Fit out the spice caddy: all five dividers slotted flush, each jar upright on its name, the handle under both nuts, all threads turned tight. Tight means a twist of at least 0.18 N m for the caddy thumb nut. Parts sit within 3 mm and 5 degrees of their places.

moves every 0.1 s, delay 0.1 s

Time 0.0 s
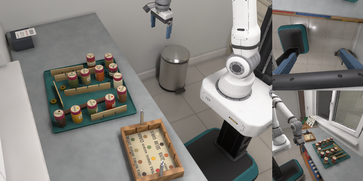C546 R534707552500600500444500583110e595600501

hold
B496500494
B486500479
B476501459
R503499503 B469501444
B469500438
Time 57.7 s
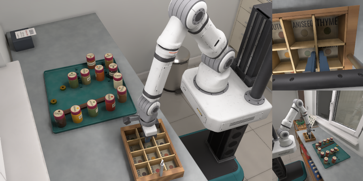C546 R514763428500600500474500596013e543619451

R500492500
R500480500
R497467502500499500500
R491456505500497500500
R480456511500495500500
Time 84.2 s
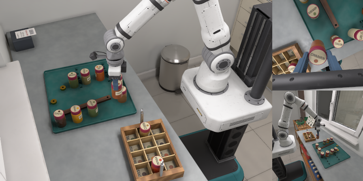C546 R483719467499600500500500600044e554604484

R527502452500487500500
R528502452499487499500
R530503453499487499500
R530503453499487500500
R532504454500486500500
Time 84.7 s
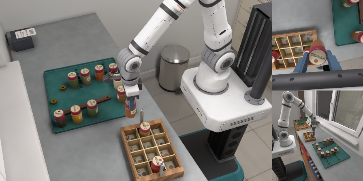C546 R500721439499600500473500596044e562603474

R533504455500486499500
R534504455499487499500
R535504456499487500500
R537505458499487500500
R538505459500486499500
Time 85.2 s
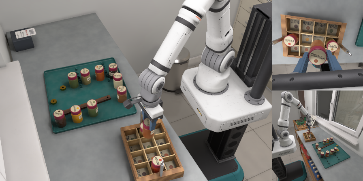C546 R519724415499600500449500586044e567603465

R538505461500486499500
R538505463499487500500
R532504471499490500500
R522503480499493499500
R511502490
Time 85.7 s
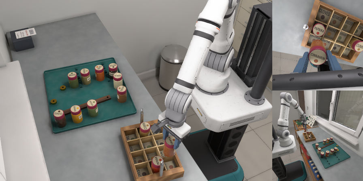C546 R537726398500600500432500574044e572605457

hold
R500499500500500500500
hold
R500501500
R500510500
R500519500
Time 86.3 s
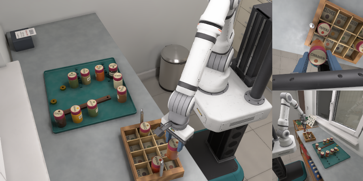C546 R538727397500600499432501573044e571605456

R499526500
R500529500
R500531500
R500530500
R500524500
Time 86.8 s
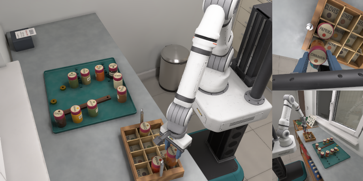C546 R537742397500600500432500573044e566611446

R500518501
R501512501
R501509500500500500511
R500504500
hold
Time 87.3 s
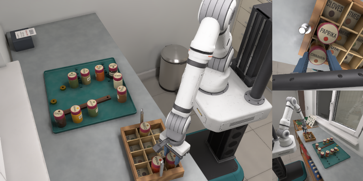C546 R538750397500600500432500573045e564614442

R500501500
hold
hold
R500487500
R497474501
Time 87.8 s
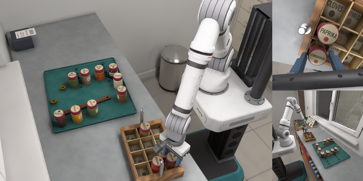C546 R537749397500600500432500573055e564613443

R484469508
R469473515
R457481519500499500500
R452489522
R451494523501499500500
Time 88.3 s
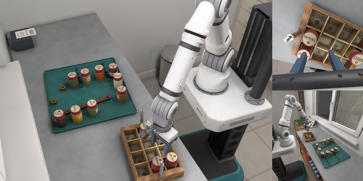C546 R523737404500600499431501573055e563609452

R450497523501499500509
R450499523
R450499523
R450500523500499501500
R450501523
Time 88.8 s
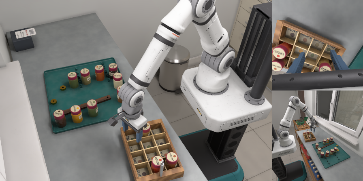C546 R496735416501600499430501572064e551612458

R451501523
R450501523501499501500
R450502523
R450503523500499500500
R451503523500499500500
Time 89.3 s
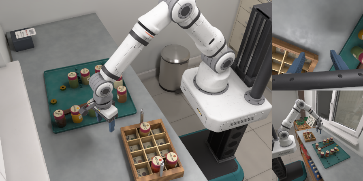C546 R466736430500600499429501570064e533621463

R451503523
R450503523
R450503523500499501500
R450503523
R451504523
